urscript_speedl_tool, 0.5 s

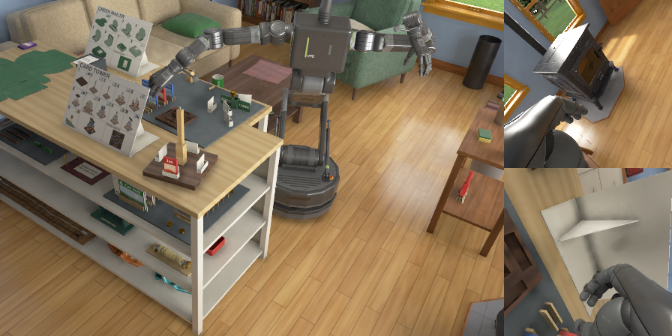R -381 1056 1934, -51 81 29, -48 1 -88, 24, tips 15 27 125, 24 67 125, 7 67 125, -10 40 66, -21 39 59. L 823 889 2016, 0 100 0, -44 0 90, 96, tips 15 12 123, 21 -106 124, 4 -106 125, -13 -107 122, -28 -104 102. Base. Camera 1183, 4 60 80, 100 -7 0

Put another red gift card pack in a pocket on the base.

speedl(in_tool([-0.174, -0.002, 0.130, 0.08, -0.01, 0.15]), a=5) # right
rq_move(191) # right
set_thumb([0.000, 0.000, 0.000]) # right
set_index([0.000, 0.000, 0.000]) # right
set_middle([0.000, 0.000, 0.000]) # right
set_ring([0.000, 0.000, 0.000]) # right
set_little([0.000, 0.000, 0.000]) # right
speedl(in_tool([0.000, 0.001, 0.000, 0.00, 0.00, 0.00]), a=5) # left
rq_move(0) # left
set_thumb([0.000, 0.000, 0.000]) # left
set_index([0.000, 0.000, 0.000]) # left
set_middle([0.000, 0.000, 0.000]) # left
set_ring([0.000, 0.000, 0.000]) # left
set_little([0.000, 0.000, 0.000]) # left
set_base([0.000, 0.000, 0.000])
